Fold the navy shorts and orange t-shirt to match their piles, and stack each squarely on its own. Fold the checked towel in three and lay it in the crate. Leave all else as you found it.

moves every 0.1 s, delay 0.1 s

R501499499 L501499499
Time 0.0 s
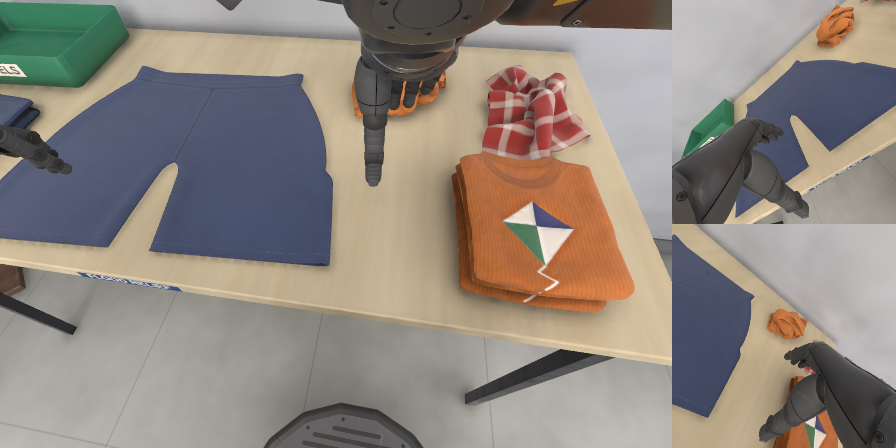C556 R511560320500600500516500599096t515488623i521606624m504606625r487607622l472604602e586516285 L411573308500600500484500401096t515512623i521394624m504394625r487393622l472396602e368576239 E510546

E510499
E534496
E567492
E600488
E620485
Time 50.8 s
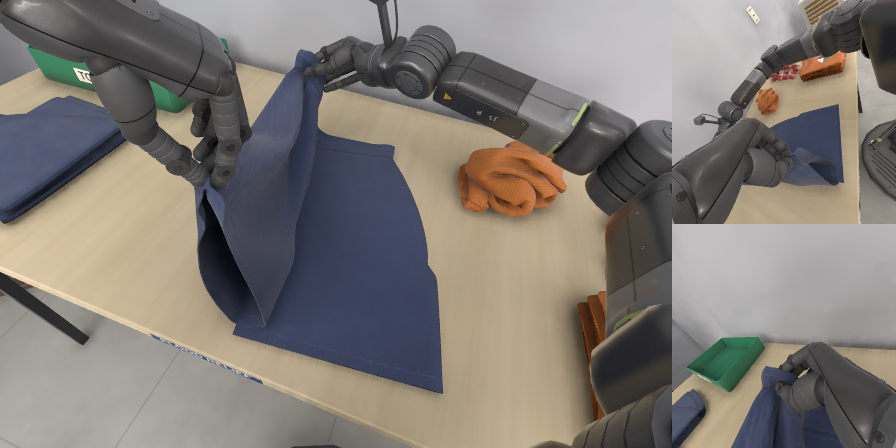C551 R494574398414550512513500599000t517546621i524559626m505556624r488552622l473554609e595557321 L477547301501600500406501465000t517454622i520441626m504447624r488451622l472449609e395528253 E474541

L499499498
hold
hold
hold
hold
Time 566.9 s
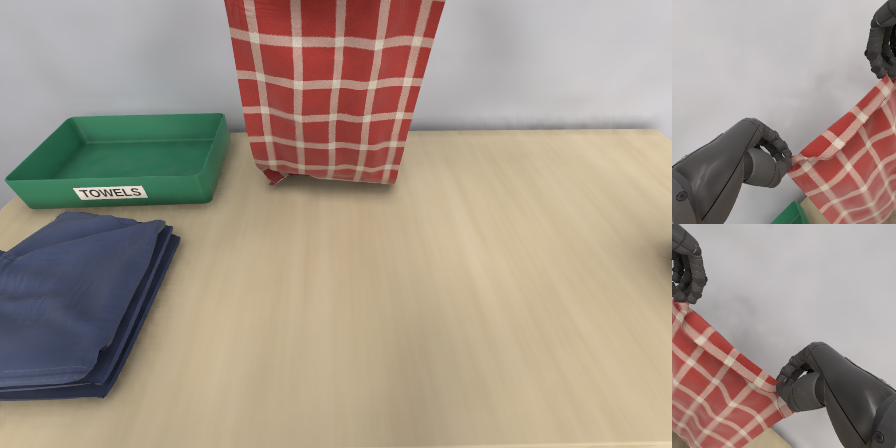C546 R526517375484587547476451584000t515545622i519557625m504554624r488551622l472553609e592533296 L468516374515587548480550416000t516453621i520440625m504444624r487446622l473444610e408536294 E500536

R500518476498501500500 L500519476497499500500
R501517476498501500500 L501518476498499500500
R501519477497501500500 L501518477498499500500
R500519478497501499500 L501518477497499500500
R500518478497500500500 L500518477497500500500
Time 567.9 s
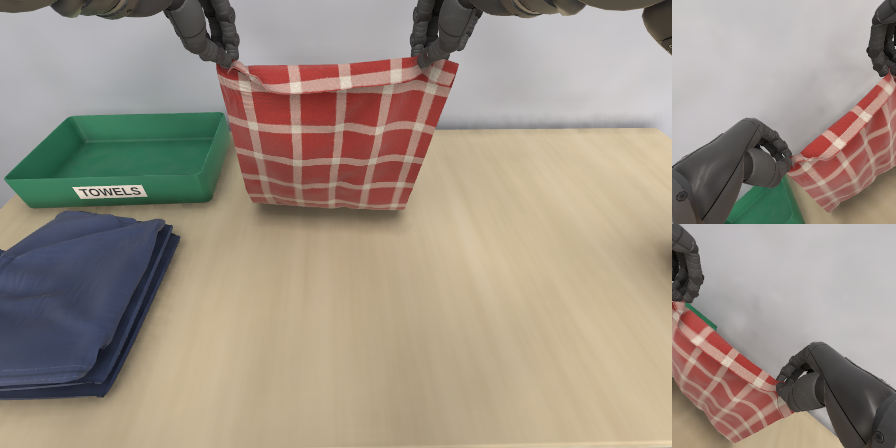C546 R526537351485591539478458588000t515545622i519557625m504554624r488551622l472553609e605541290 L468537351513591540481542411000t516453621i520440625m504444624r487446622l473444610e395546287 E500536

R501519478497499500500 L500520478497500500500
R501519478497500500500e508505494 L500520478497500500500
R500519479497500499500e508503494 L501520478497500500500
R500519479497500499500 L500519478497500500500
R500520478497500499500 L500519478497500501500e492504493
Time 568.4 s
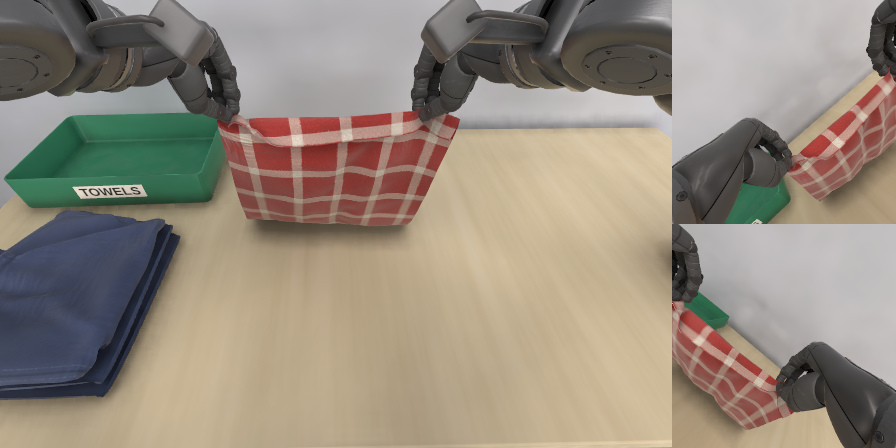C546 R526548340486593535477463590000t515545622i519557625m504554624r488551622l472553609e610544287 L468548339513592536482538409000t516453621i520440625m504444624r487446622l473444610e390550283 E500536

R500520478497500499500 L500519479497500501500e493503493
R500520479497500499500 L501519479497500501500
R500519479498500499500 L501520478497500501500t503480490
R500518481498501499500 L501519480497500502500
R500515483498501499500 L500516483
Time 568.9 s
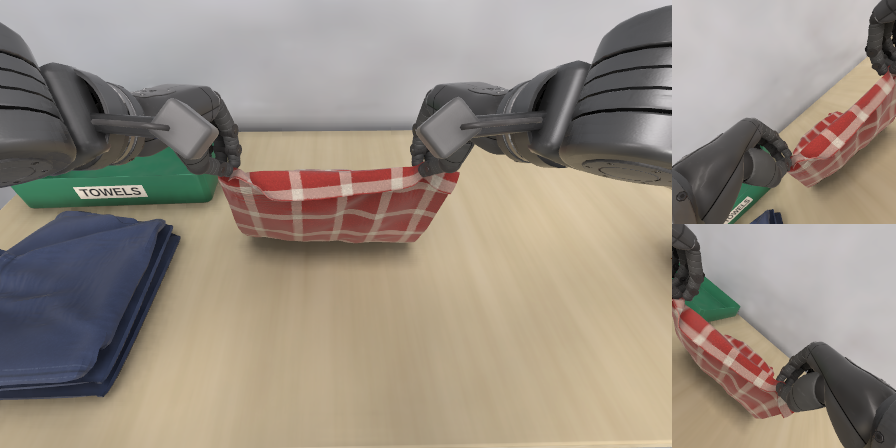C546 R527559329488594531477467592000t515545622i519557625m504554624r488551622l472553609e613548285 L469559328511594531481533407000t516453621i520440625m504444624r487446622l473444610e387553280 E500536

R500511487498500499500 L500511487498499501500r500501500l500501500
R500508491498500499500 L500507491i500518493
R500503495 L501503495
hold
R500499499
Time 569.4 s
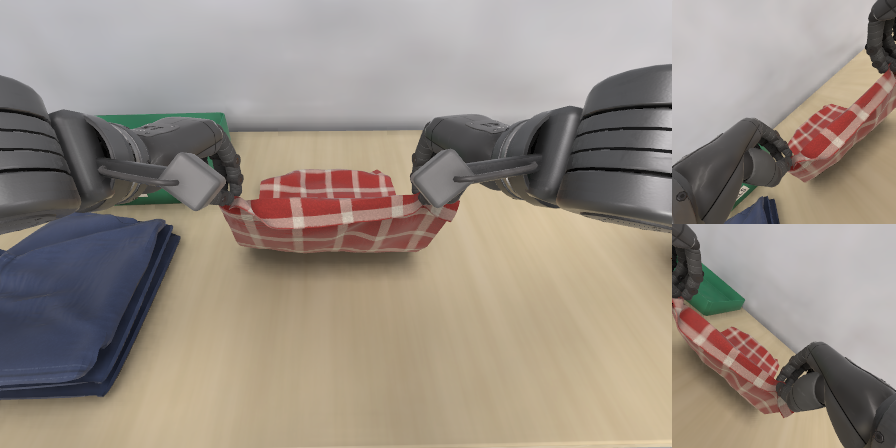C546 R527564325489595528478470593000t515545622i519557625m504554624r488551622l472553609e613550285 L469564324510595529482531407000t516453621i521441625m504444624r487447622l472445610e386555279 E500536

R500499499
hold
hold
hold
R501499499
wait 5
B498500500
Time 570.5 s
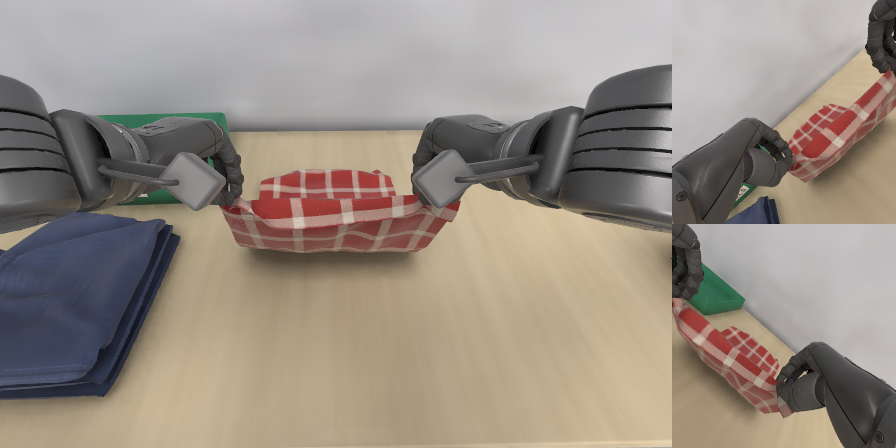C546 R527564325489595528477470593000t515545622i519557625m504554624r488551622l472553609e613550285 L469564324510595529482530407000t517453621i522441625m504444624r487447622l472445610e386555279 E500536

B488500500
B473500500
B458500500
B446499500
B442499500
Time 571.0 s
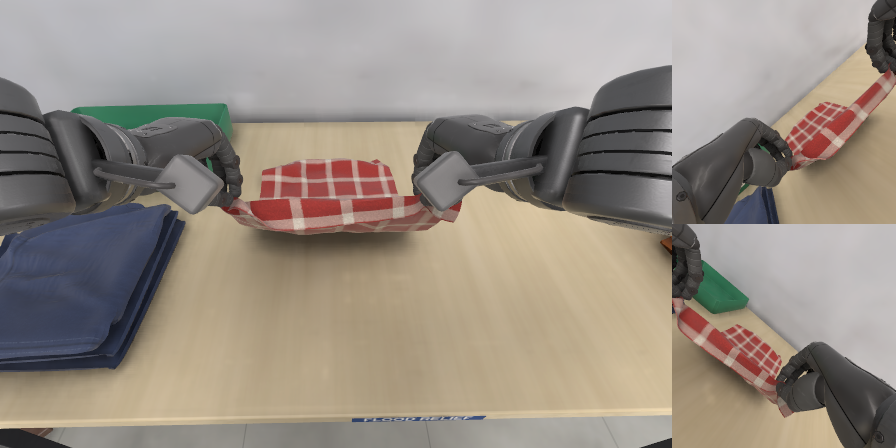C547 R527564323489595528477470593000t515545622i519557625m504554624r488551622l472553609e614549283 L469564322510595529482530407000t517453621i522441625m504444624r487447622l472445610e386554278 E500536

B443500500
B450500500
B462500500
B477500501
hold
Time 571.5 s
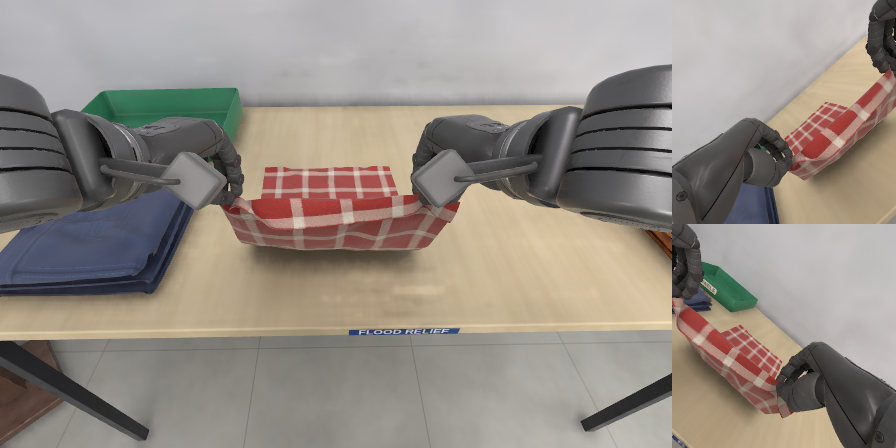C546 R527564325489595529478469593000t515545622i519557625m504554624r488551622l472553609e613550287 L469564324510595530482531407000t517453621i522441625m504444624r487447622l472445610e386555281 E500536

hold
L500501503
hold
hold
hold
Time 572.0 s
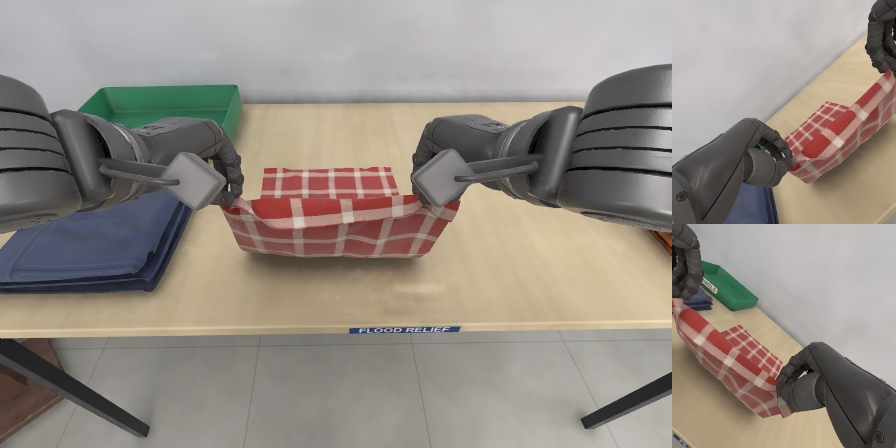C546 R527564325489595528477470593000t515545622i519557625m504554624r488551622l472553609e613550284 L469564323510595529482530406000t517453621i522441625m504444624r487447622l472445610e386555279 E500536

hold
hold
R500499500
hold
L500498498
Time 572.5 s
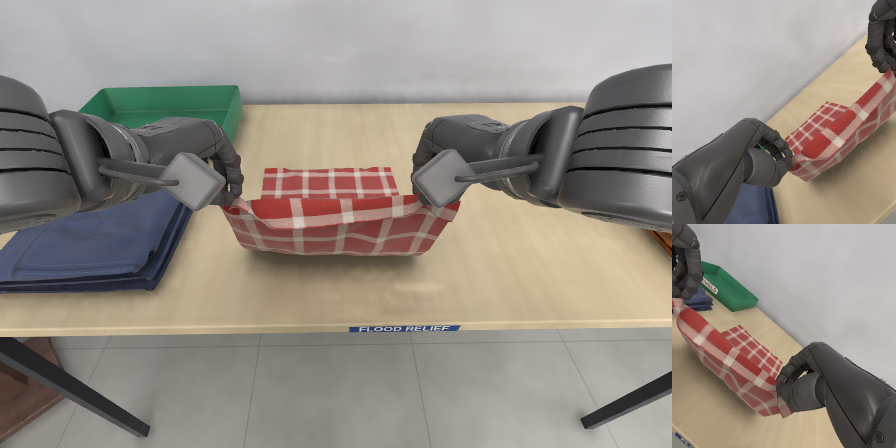C546 R527564325489595528477470593000t515545622i519557625m504554624r488551622l472553609e613550285 L469564324510595529482530406000t517453621i522441625m504444624r487447622l472445610e386555279 E500536

hold
hold
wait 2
R500503498 L500503498
R500508497499500500500 L500507496499500500500
R500513496497500500500 L501512495497500500500
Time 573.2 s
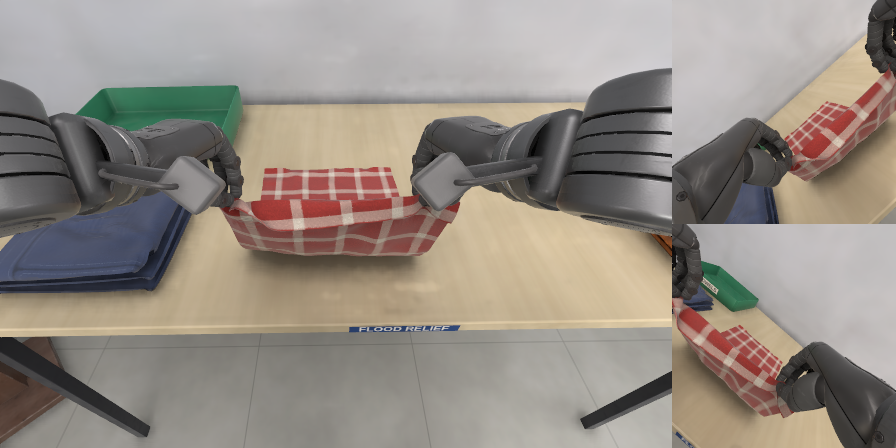C546 R527565324489595528477470593000t515545622i519557625m504554624r488551622l472553609e613550285 L469565323510595529482530406000t517453621i522441625m504444624r487447622l472445610e386555279 E500536

R500516496497500500500 L501516494497500500500
R500518496497499499500 L501519494496499501500
R500518496496499499500 L500518495496499501500
R500519497495500499500 L500518497496500501500
R500518499495500500500 L500518498496500500500
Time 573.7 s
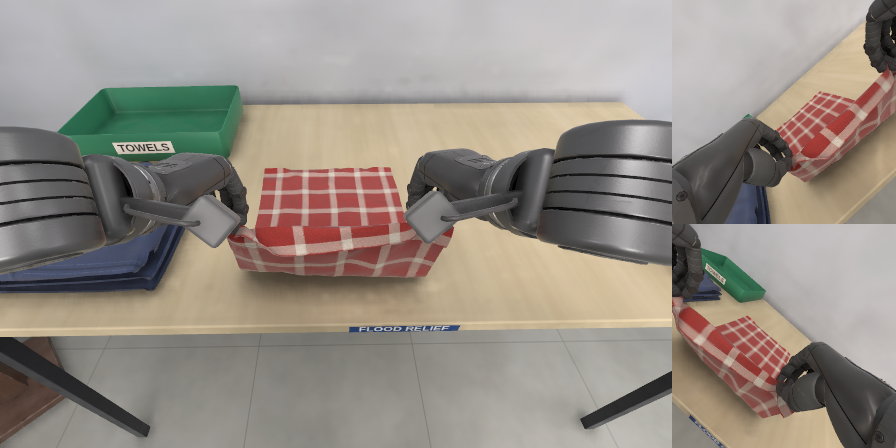C546 R527575323490597522476477594000t515545622i519557625m504554624r488551622l472553609e614554284 L469574321509597523482524405000t517453621i522441625m504444624r487447622l472445610e385559279 E500536

R500518500495500499500 L500519499494499500500
R500517502494499499500 L500517501493499501500
R499513508494499499500 L500513507494499501500
R499509515494500499500 L500510513494499501500
R499507518495500499500e494499505 L499508517494500501500
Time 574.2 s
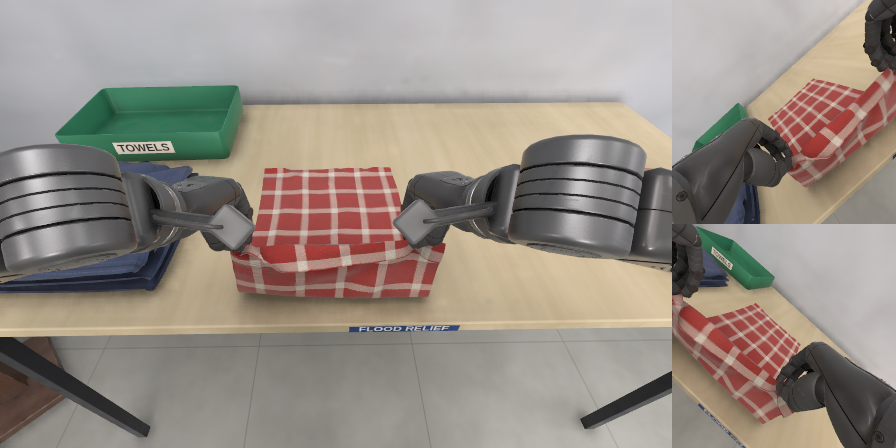C546 R527584325491599511475487596000t515545622i519557625m504554624r488551622l472553609e613558285 L469583322508599513483514402000t516453621i522441625m504444624r487447622l472445610e386563279 E500536

R499506519495500499500 L499507518495500501500
R499506518495499499500 L499506518495499501500
R499507517495499499500i501482493 L499507517495499500500
R499508518496500499500 L499508517496500500500
R499508518496500500500 L499508517496500500500e505500505
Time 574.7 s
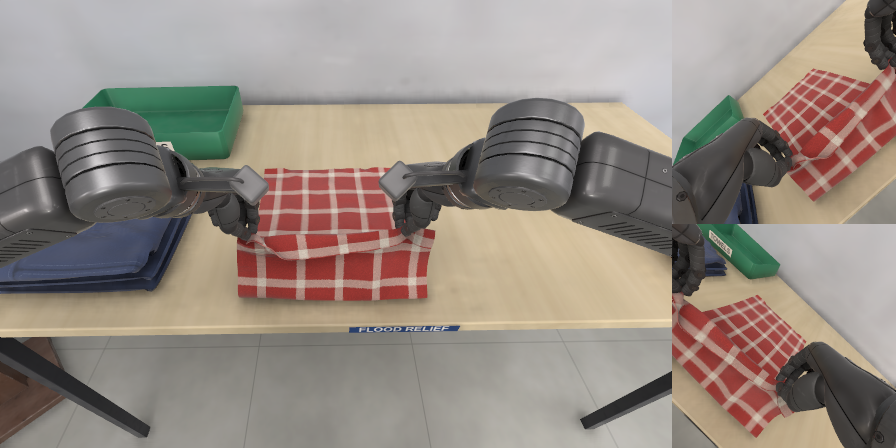C546 R526588334494600501474497597000t516545622i522557626m504554624r488551622l472553609e610559288 L468588332507600502484503401000t516453621i522441625m504444624r487447622l472445610e389564282 E500536

R499508517496500500500 L499508517496500501500
R500509516496500499500 L500509516496499501500
R500509516496500499500 L500510516496499500500
R500510516496500499500 L499511515495500500500
R499511515496500499500 L499511515496500500500
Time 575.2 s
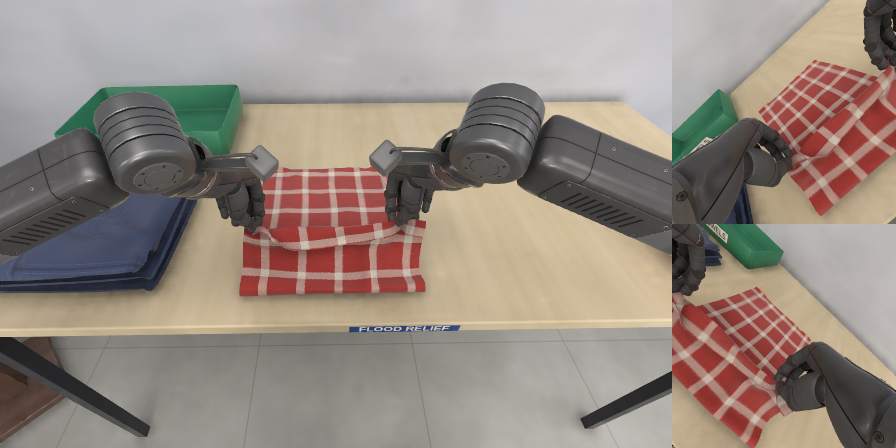C546 R526593343495600493474505596000t517546622i524557626m504554624r488551622l472553609e606561291 L467593340506600494485495401000t516453621i522441625m504444624r487447622l472445610e392565284 E500536

R499512514497500499500 L500512514497500501500
R499513514497500500500 L499513513497500501500
R499513513497500500500 L500513512497500500500
R500514512497500499500 L500513512497500500500
R500514511497500499500e491502505 L499514512497500501500
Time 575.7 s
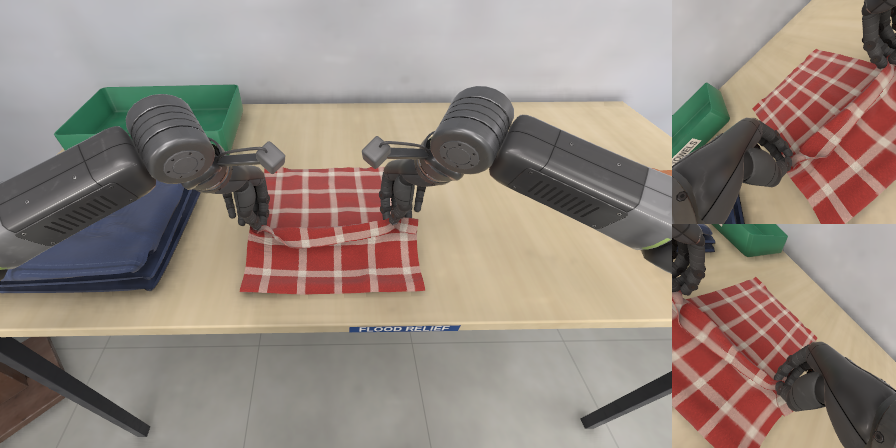C546 R525600351496599486474512596000t517546622i524557626m504554624r488551622l472553609e601563294 L467600348505599487484488402000t516453621i522441625m504444624r487447622l472445610e396568287 E500536

R500513510497500499500 L499513510497500501500
R499511508 L500511507498500500500
R499509506499500500500 L500509505499500500500
R500506504 L500506504
L500502502500500500500
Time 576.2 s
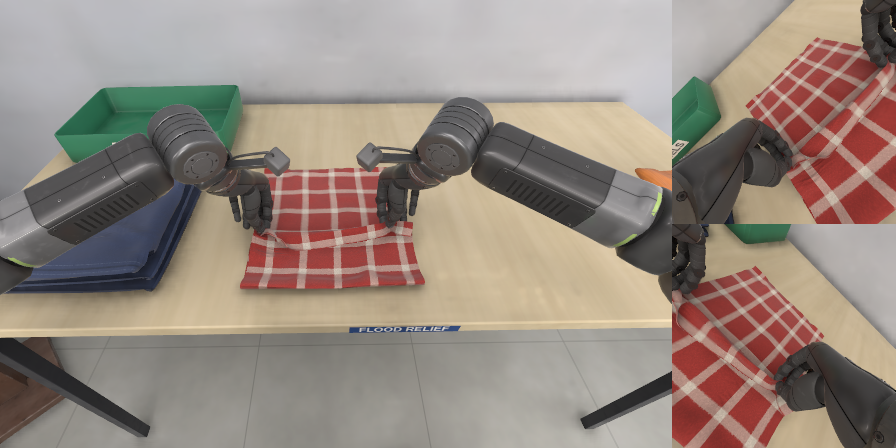C546 R525607356497598482474517595000t517546622i524557626m504554624r488551622l472553609e597565295 L467607352504598483484484403000t516453621i522441625m504444624r487447622l472445610e399570288 E500536

R500500499500500500500
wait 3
E500501
E500514
E500533
E500545
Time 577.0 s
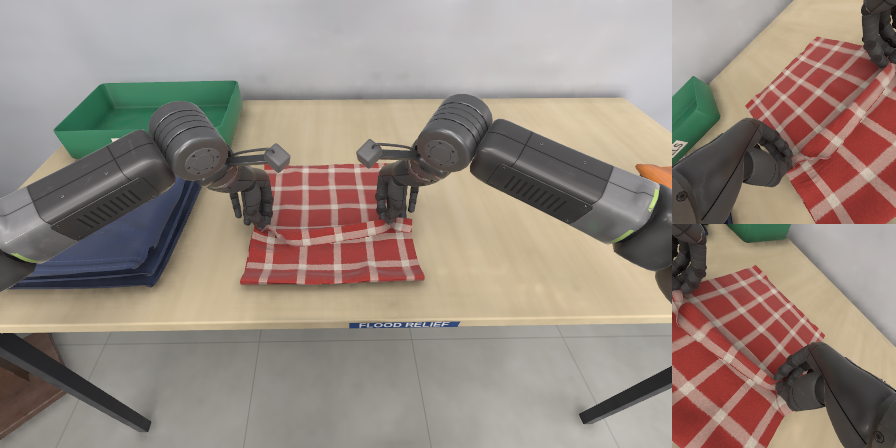C548 R525607356497598482474517595000t517546622i524557626m504554624r488551622l472553609e597565296 L467607353505598483484483403000t516453621i522441625m504444624r487447622l472445610e399570289 E500537

E500538
hold
hold
hold
hold
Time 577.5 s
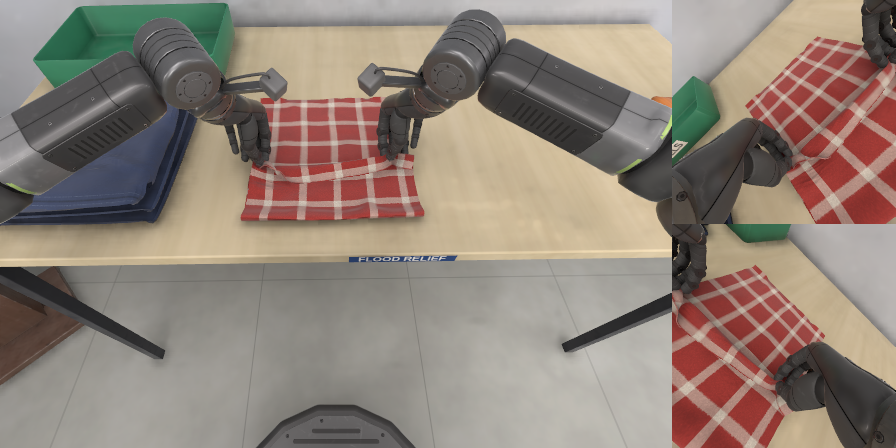C557 R525604358497598482474517595000t517546622i524557626m504554624r488551622l472553609e597563298 L467604355504598483484484403000t516453621i522441625m504444624r487447622l472445610e399567291 E500546

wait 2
R500499499501500500500 L500499499501500500500
R500500500503500500500 L501499499503500500500
R500500500505500500500 L501500499505500500500
R500500499507500500500 L501501500506500501500
R500500500508500500500 L501501500507500501500
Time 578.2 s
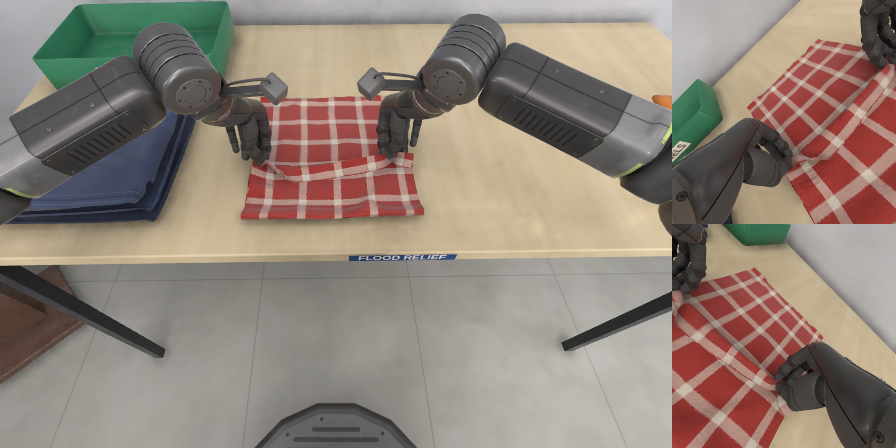C557 R525605358497599488474510596000t517546622i524557626m504554624r488551622l472553609e598563297 L467605355504599489484489402000t516453621i522441625m504444624r487447622l472445610e398568290 E500546

R499501500507500500500 L500500500508500500500
R499501500507500501500 L500500500508500500500
R499501499507500501500 L500501500507500500500
R499500499507500500500 L501500500506500500500
R499499500506500500500 L501500500506500500500
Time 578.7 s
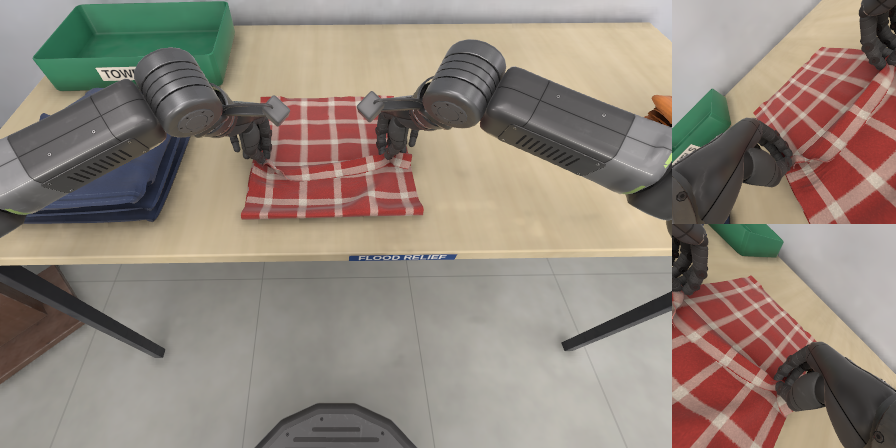C557 R524606359496600500474499597000t517546622i524557626m504554624r488551622l472553609e600565295 L467605356504600501484501401000t516453621i522441625m504444624r487447622l472445610e396570288 E500546

R499499500504500500500 Le498499499
R500500500503500500500t502522489 L500500499503500501500
R500500500504500500500t501515493i496487495m500496499r500501500l500501500 L501499501504500500500t501486494i499514495m500505498r500499500l500499500
R500500501505500501500t499501500i497495498m500501501r500505500l500505500 L501499501505500500500t500501500i499506498m500499500r500495500l500495500
R499499502505500501500t499489502i498502499m500505501r500507500l500509500 L501499502505500500500t499512503i499500500m500497501r500493500l500493500
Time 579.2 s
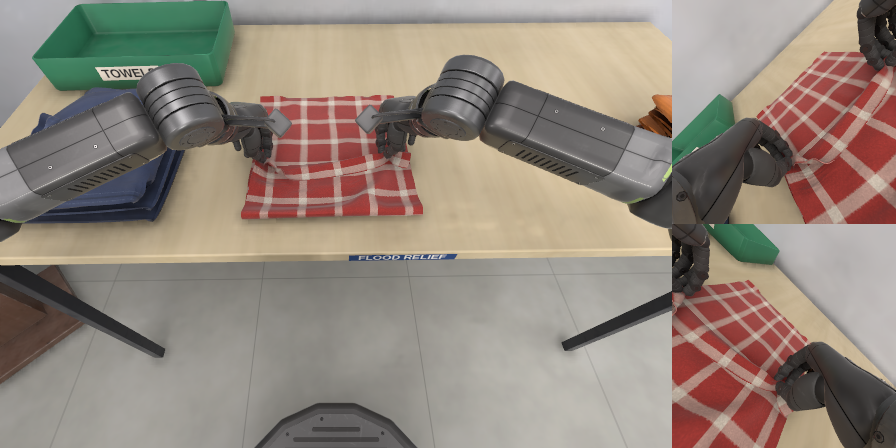C557 R524606360496600508474491596000t516546622i522557626m504554624r488551622l472553609e601567294 L468606357503600508484509402000t516453621i522441626m504444624r487447622l472445610e395570287 E500546

R499499503504500500500i499500499r500507500l500506500 L501499502505500500500t498513503m500497501
R499499503504500500500t500484503i499505500m501508501r500508500l500506500 L501500502505500500500t499517503i499496500m500494501r500494500l500494500
R499499502505500500500t500493501i500503500m500503500r500504500e501500499 L501499503504500501500t500507501i500498500m500497500r500497500l500497500
R500499502504500500500t500494500i500506500m500505500r500506500l500506500 L501499503503500501500t500506500i500495500m500495500r500495500l500495500
R500498502t500499500i500502500m500501500r500502500l500503500 L501498503502500500500t500500499i500498500m500499500r500498500l500498500
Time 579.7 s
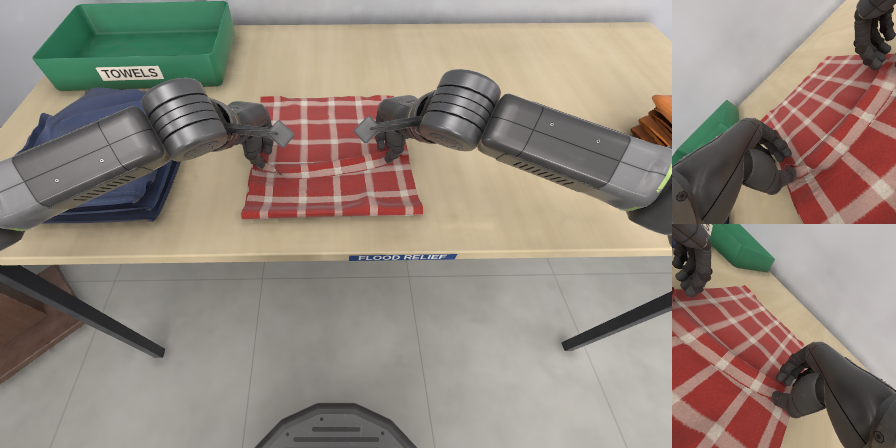C557 R523606362496599516474483595015t515531625i521561625m504561625r488561622l472562609e602568294 L468606359502599516484516403015t515469625i521439625m504438625r487438622l472436610e395572286 E500546

R500499503501500500500t500496500i500505500m500505500r500505500l500506500 L500499502t500504500i500495500m500496500r500495500l500495500
R499498503t500497500m500503500l500503500 L500498503501500500500t500502500i500498500m500498500r500498500l500498500
R500498503502500500500t500496500i500505500m500505500r500505500l500505500 L501498503502500500500t500505500i500495500m500495500r500495500l500495500
R500498502t500498500i500502500m500502500r500502500l500502500 L501498503t500502500i500498500m500498500r500498500l500498500
R500499502t500496500i500504500m500504500r500504500l500504500 L500499502501500500500t500504500i500495500m500495500r500495500l500495500
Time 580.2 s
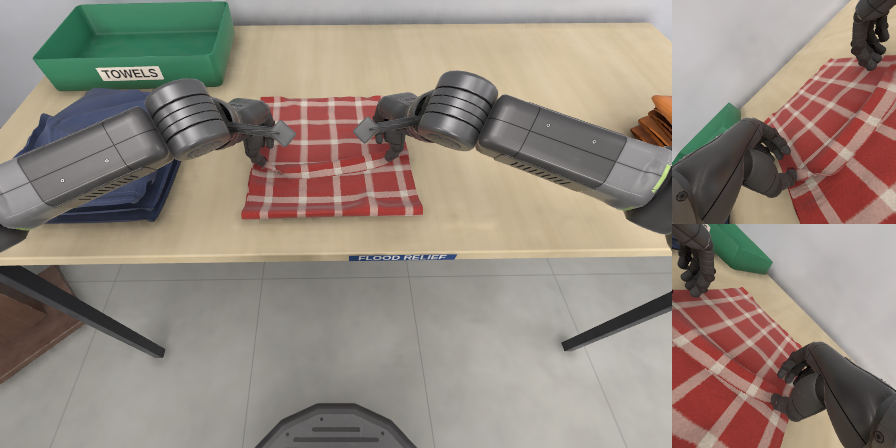C557 R523606364496598519474481595025t515527624i521567625m504567625r488567622l472569609e602568294 L468606361503598519484519403025t515473624i521433625m504433625r487433622l472431610e395572287 E500546

R499499502501500500500l500503500 L500498502501500500500t500503500r500497500
L500499501501500500500
hold
L500499499
hold
R500499500
R500499501 L500499501
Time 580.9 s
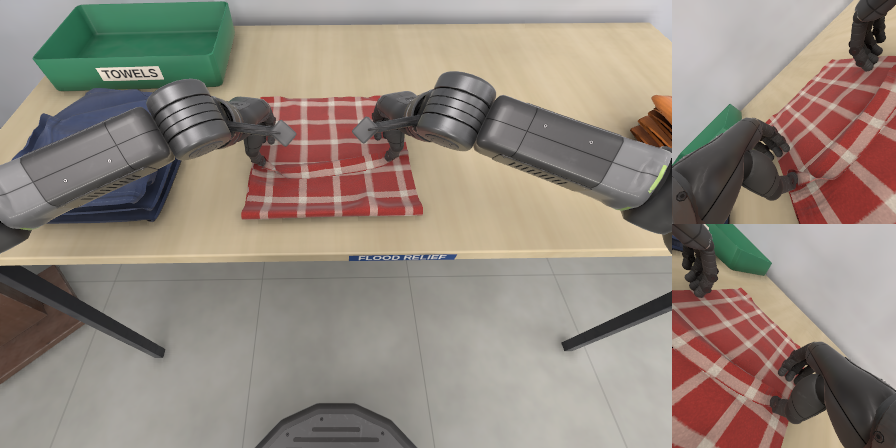C557 R523606365496598520474480594031t515524624i521570625m504570625r488571622l472573609e601568294 L468606362503598520484520403032t515476624i521429625m504429625r487429622l472427610e396572287 E500546

R500499503501500501500 L500499503501500500500
R500499505 L500499505502500500500
R501500507502500500500 L500500507
R500499508 L500500508501500500500
R500499508 L500499508
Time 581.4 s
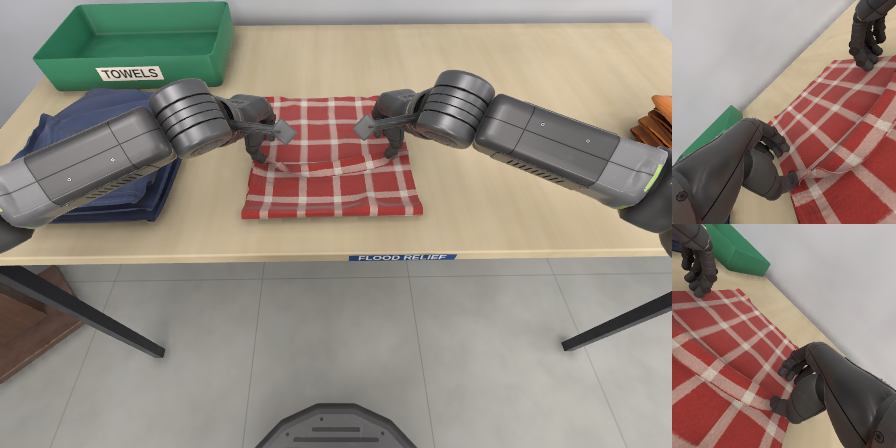C557 R523606368495598522474478594031t515524624i521570625m504570625r488571622l472573609e600569295 L468606365502598522484522404032t515477624i521429625m504429625r487429622l472427610e397573288 E500546

R500498508 L501498508501500500500
R501498508501500500500 L500498508
R501498508 L500499508501500500500
R501499508501500500500 L500499508
R500499507 L500498507501500500500
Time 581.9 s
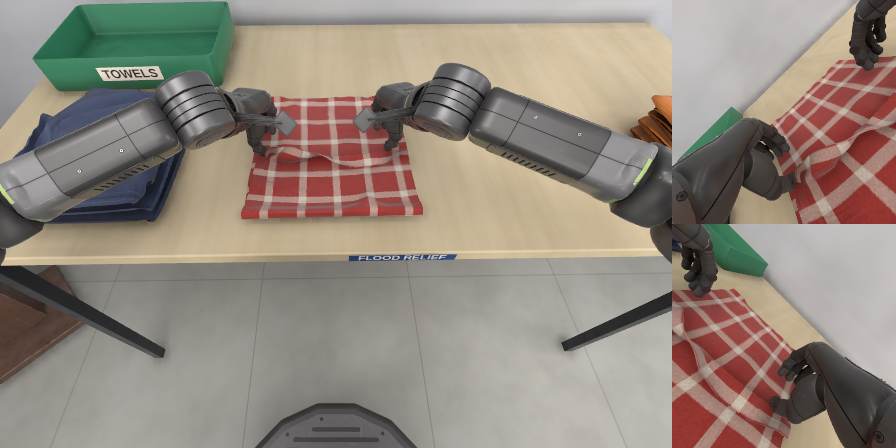C557 R523606372495597522474477594031t515524624i521570625m504570625r488571622l472573609e599569295 L468606370502597523484523404032t515477624i521429625m504429625r487429622l472427610e398573289 E500546

R500499506 L500498506
R500498504501500500500 L500498504
R501498503 L500499502
hold
L500499500
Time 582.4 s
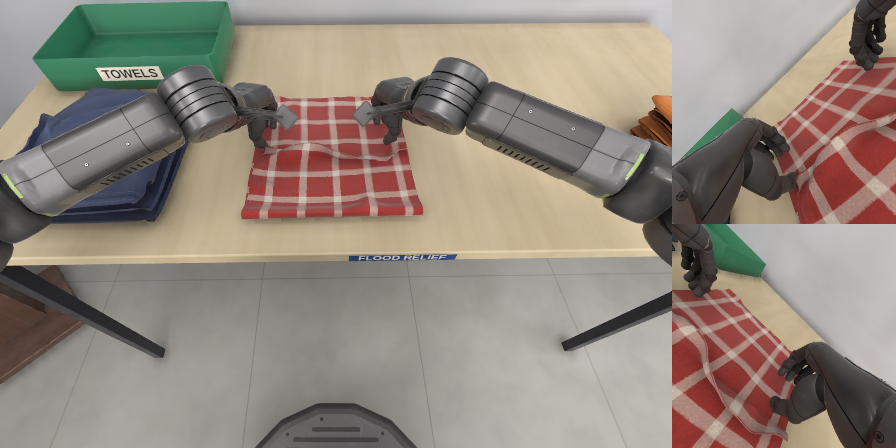C557 R523606376495597523474476594031t515524624i521570625m504570625r488571622l472573609e597569296 L468606373502597524484524404032t515477624i521429625m504429625r487429622l472427610e400573290 E500546

hold
hold
R499494499i500499500r500499500 L499493499t500499500r500502500l500502500
R498488499t500502500m500498500r500497500l500498500 L498488499t500497500i500503500m500503500r500503500
R496483498498500502500t500503500i500501500m500499500e498489504 L497484498499499499500t501496500i500502500m500501500r500505500l500506500e498490502
R494483496496500504500t501509499i500498500m500498500r500497500l500496500 L498484497497499498500t501491498i500505499m500502499r500504500
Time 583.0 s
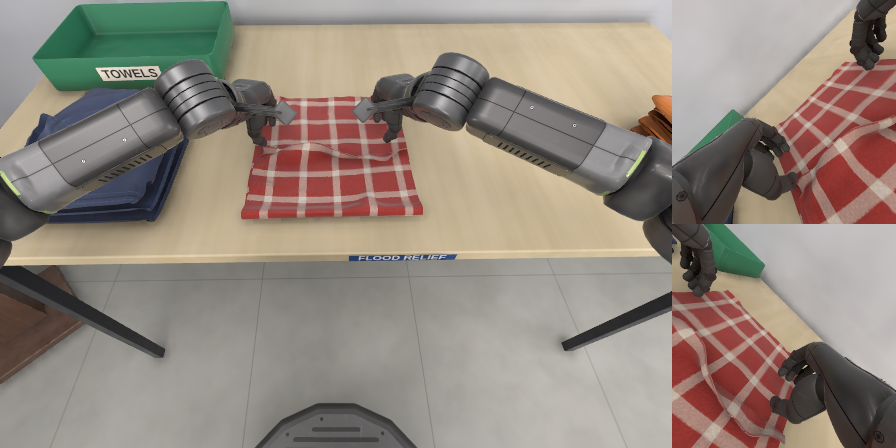C557 R523604376495597523474476594031t515524624i521569625m504570625r488570622l472572609e597568296 L467604373502597524484524404031t515476624i521430625m504430625r487431622l472428610e399572290 E500546

R493487493493501506500t500503500i500497500m500497500r500498500 L500487493494499496500t500498500i500503500m500503500r500502500l500502499
R493492488491501507500t500503500m500496500r500497500l500496500 L503491489492498494500t500495499i500504500m500502500r500502500l500502499
R492495482490500508500i500496500m500496500 L505494484491498493500t499503501i500500501
R492496478490500508500t500502500i500499500m501500500r500497500l500497500 L506496480491498494500t500498501i500503500m500505500r500503500l500503500
R491497476490501508500t501512497i500495499m500498499 L506497478490498494500t500495499i500504499m500502499
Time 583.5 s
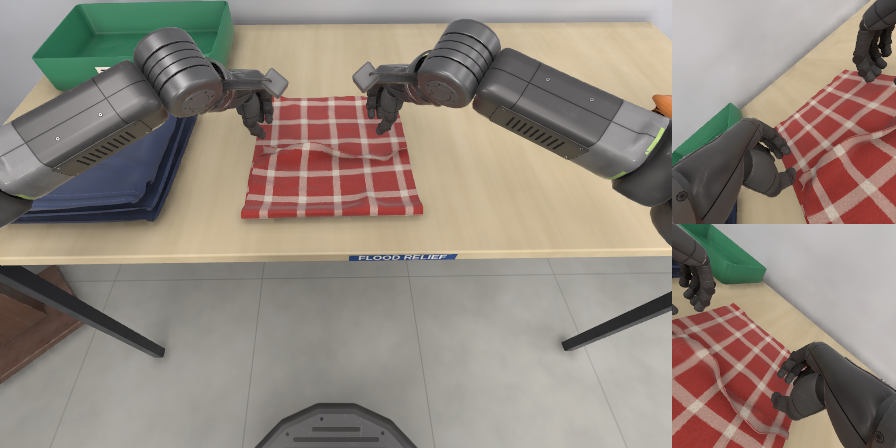C557 R519598371485598511477486596021t516530624i521566625m504565625r488565622l472567609e597564297 L468598368510599513488514402021t515470623i521435625m504433625r487435622l472433609e398568290 E500546

R491498476490501507500t499502500i500497500m500497500r500497500l500497500 L506498479490498494500t500500501i500503500m500501500r500502500
R490503476490499504500 L506501480490498497500t500499500m499500500l500501500
R490506477490498500500t499497502i500498501m500497501r500498500 L506504481491499499500t500495499i500503500m500502500r500502500l500502500
R491509481492498498500t500502500i500499500m499500500 L506506484492499500500t500499500i500502500m500501500r500501500
R493509484494498499500t501509497i500496499m500499499r500499500l500499500 L505506487494499501500t500499500r500501500
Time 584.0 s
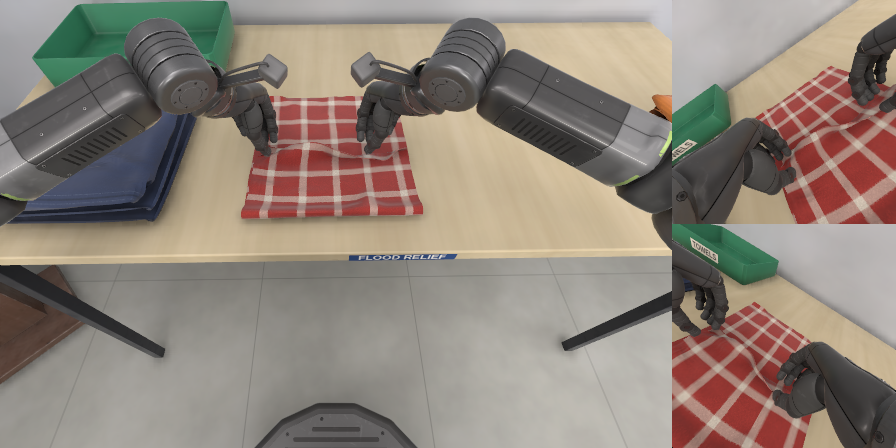C557 R513599358477597493477502597015t515533624i521562625m504562625r488562622l472564609e597566297 L472599357517598496492498400016t515468624i521438625m504436625r487438622l472436609e398568290 E500546

R494508488495499499500t500501500i500499500m500499500 L504504490495500501500t500496499i500503499m500501500
R496506491496499499500t500497501 L503503492t500500501i501500500
R498502495 L501501495498500500500t500499500i500501500m500500501
Re500497500 Lt500495499i500503500m500501500
Rt500499500 Lt500501500i500499500m500499500
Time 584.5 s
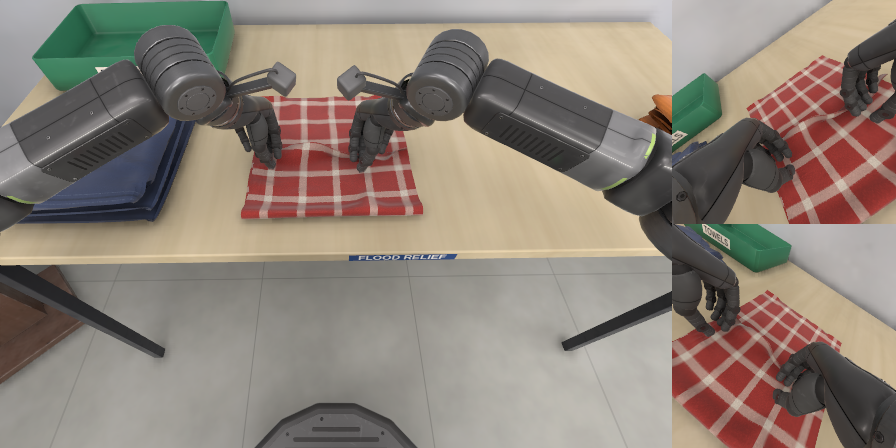C557 R511603352479596484475510596012t515534624i521561625m504561625r488561622l472563609e596567297 L473602352517598489493490401011t515465624i521441625m504437625r487439622l472437609e399569290 E500546

Lm500503500
R500500499 Lm500502500
hold
hold
R500499499 Lt500501500
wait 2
R500501500 L500501500
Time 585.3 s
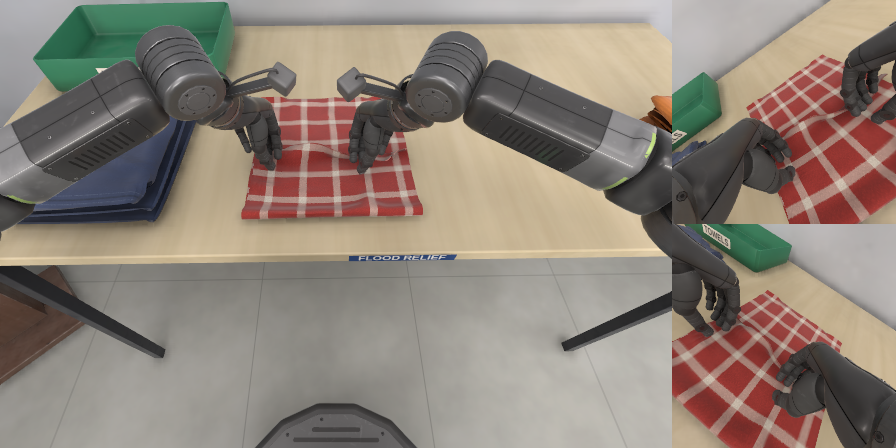C557 R511604352479596484475510596013t515533624i521561625m504561625r488561622l472563609e596566298 L473602353517598488493490401012t515467624i521440625m504439625r487439622l472437609e399569290 E500546

R500503501 L500504500
R500505503 L500507501
R500505504 L501508502
R501504506501500500500 L500507504
R501501508 L500505506501500500500
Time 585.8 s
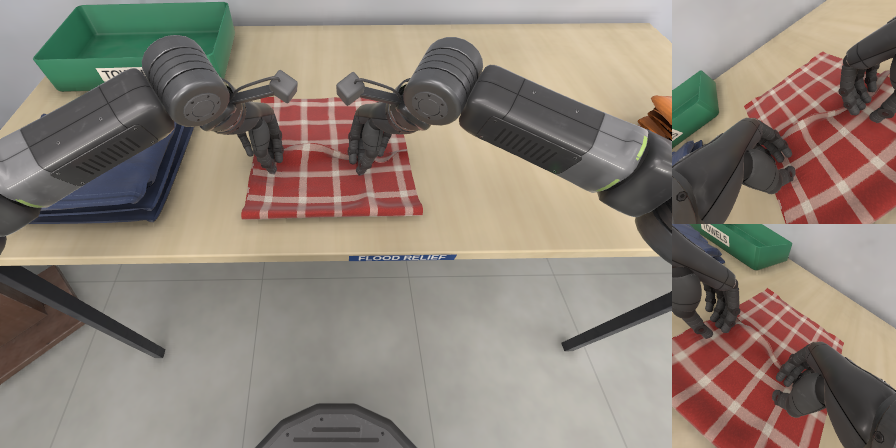C557 R511606354479596484475510596013t515533624i521561625m504561625r488561622l472563609e595568298 L474605354517598488493489401012t515467624i521440625m504439625r487439622l472437609e399571290 E500546

R500500509502501500500 L499503508502500500500e501499502
R500499510 L498501508
R501499509502500499500 L497500509502499500500
R501498509502500499500 L497498510
R501499509 L497499509502500500500
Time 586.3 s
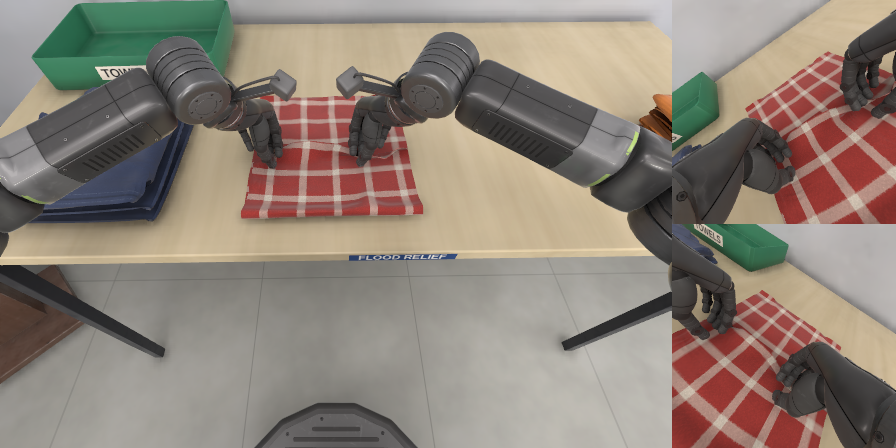C557 R511606359480597487476508597013t515533624i521561625m504560625r488561622l472563609e593568298 L473606358517598491493492401012t515467624i521440625m504439625r487439622l472437609e400570291 E500546

R501499509502501500500 L496499509502500500500
R501499509 L496499509
R501500509502500500500 L495499508501500500500
R501499509 L495498508502500500500
R501499509501500499500 L494499508
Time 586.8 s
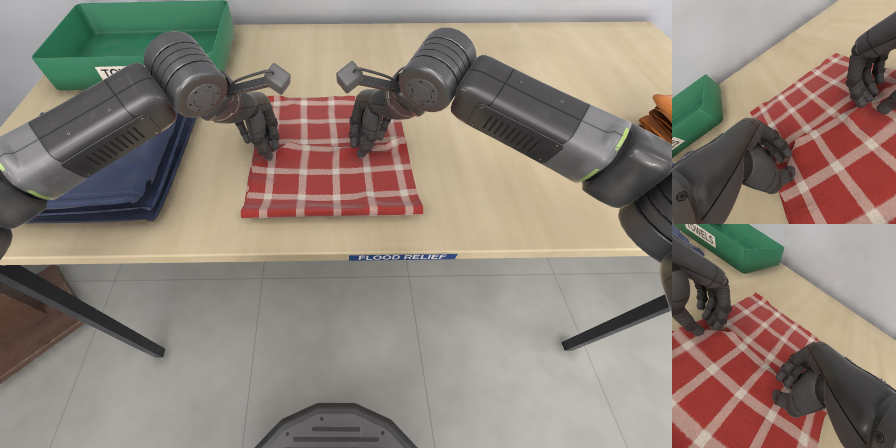C557 R511606364480597490476505597013t515533624i521560625m504560625r488561622l472563609e591568299 L470606363517598493493494400012t515467624i521440625m504439625r487439622l472437609e401570291 E500546

R502499508501501499500 L494499508
R502499507 L495499506501499500500
R501499505501500500500 L497498504
R500498503 L498499502501500500500
R500499501501500500500 L499499501
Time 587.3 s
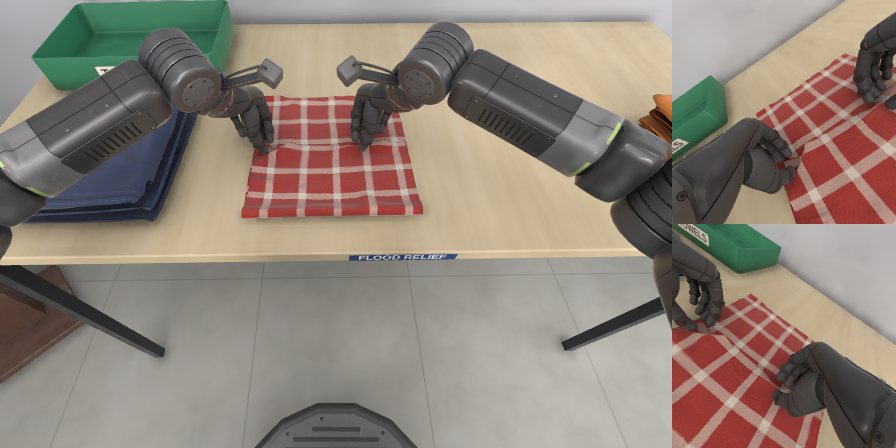C557 R512606369481598491477504597013t515533624i521560625m504560625r488561622l472563609e589567300 L467606367517598495494496400012t515467624i521440625m504439625r487439622l472437609e401570291 E500546

hold
hold
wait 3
R501498498
L501498498
R501498499
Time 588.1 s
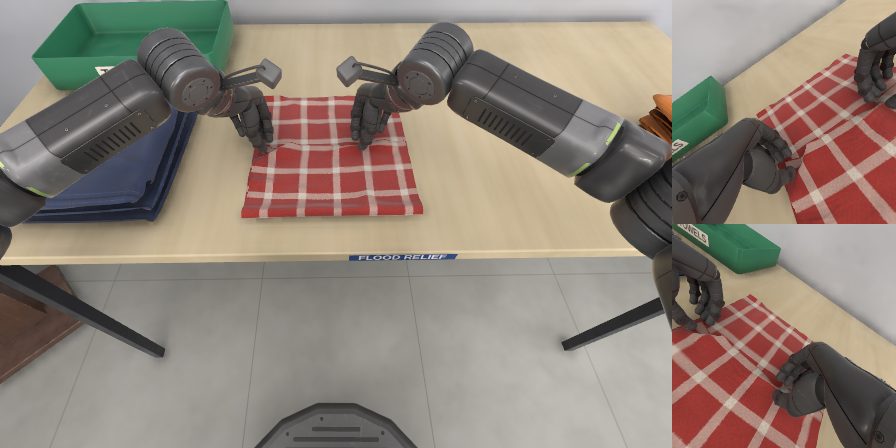C557 R512606369481598492477504597013t515533624i521560625m504560625r488561622l472563609e589567300 L467606368517598495494496400012t515467624i521440625m504439625r487439622l472437609e401570291 E500546

hold
hold
R501499499503501501500t500499500m500501500r500501500l500501500 L500500500504499499500t500501500i500499500m500499500l500499500
R501500500506501502500i500501500m500502500r500502500l500502500e506501497 L500501500507499499500r500499500l500498500
R501501500507501502500 L499501500508498500500
R501499502508502501500t500498500i500502500m500502500r500502500l500502500 L499500501508498500500t500502500i500498500m500498500r500498500l501498500
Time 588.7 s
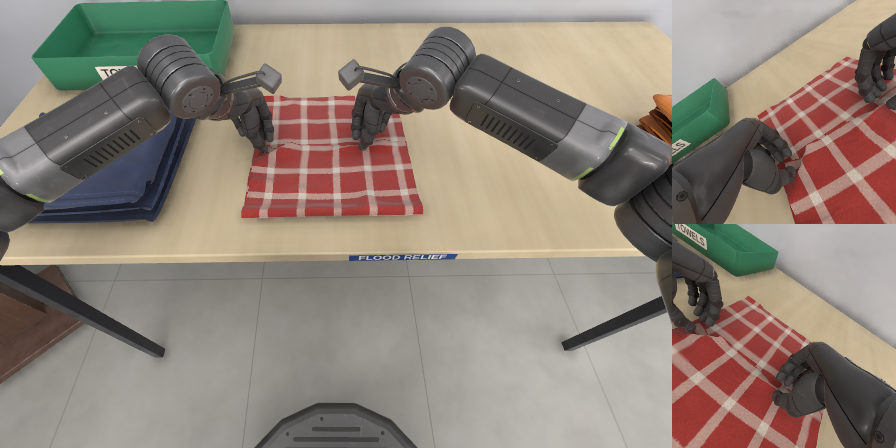C557 R512607369479598496478499597014t515532624i521561625m504561625r488562622l472564609e591568299 L467607368518598500495501400013t515467624i521439625m504439625r487439622l472436609e399571290 E500546

R501499503507502501500i500502500 L498500503508499499500
R502499505505501501500t500498500i500502500m500502500r500502500l501502500 L498499504507500499500t500502500i500498500m500498500r500498500l500498500
R502499506503500501500i500502500 L497499505504499500500
R502499507502500501500t500498500i500502500 L497498506503499500500t500502500i500498500m500498500r500498500
R501499507m500501500r500501500l500501500 L497499507l500499500
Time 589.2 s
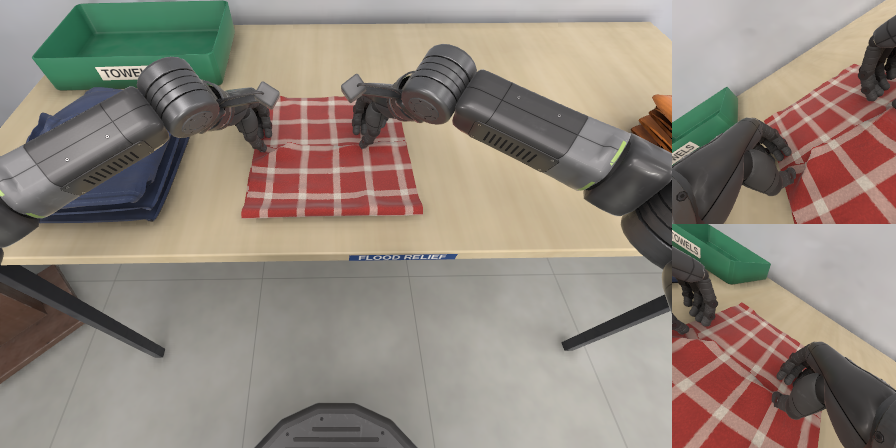C557 R513607372477597506480489597019t515530624i521563625m504564625r488564622l473566609e593569298 L466607370518598513497513401018t514470624i521437625m504437625r487436622l472434609e398574288 E500546

R501499506501501500500m500501500r500501500l500501500 L496499507502500500500r500498500l500499500
R501498506502501500500t500499500i500501500 L496498506502500500500m500499500
R502497506t500498500i500502500m500502500r500502500l500502500 L497498506t501502500i500498500m500498500r500498500l500498500
R502495507 L498495507
R501492508t500498500i500502500m500502500r500502500l500503500 L500491508499501499500t500503500i500497500m500498500r500498500l500497500
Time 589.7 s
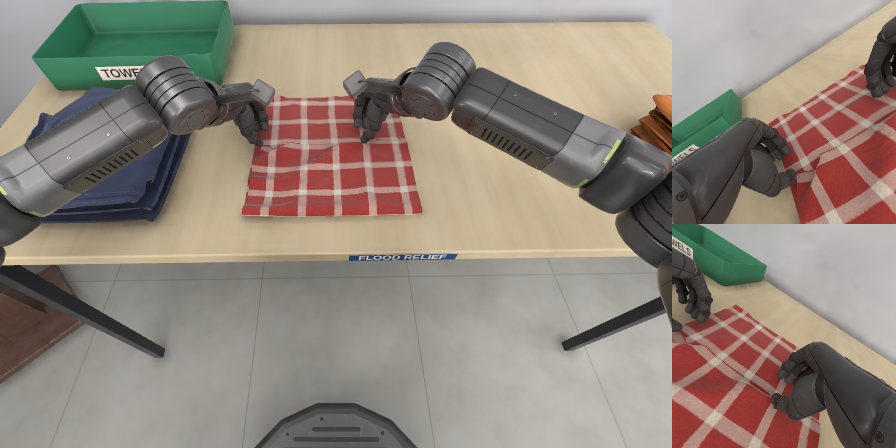C557 R513607376477597509481487597022t515528624i521565625m504565625r488566622l473568609e592570299 L464607374518597516497517401021t515471624i521435625m504434625r487434622l472432609e398574288 E500546

R502487510499500500500 L502486511498501499500t500502500e507489508
R504483513498499500500t500498500i500502500m500502500r500502500l500502500 L503483514497502499500t500502500i500498500m500498500r500498500l500498500
R506481515497499499500 L505481516496503499500
R506483514496499499500t500498500i500502500m500502500r500502500l500502500 L505483515494503500500t500502500i500498500m500498500r500498500l500498500
R507481514495499499500i500502500m500502500r500502500 L507481514494503500500
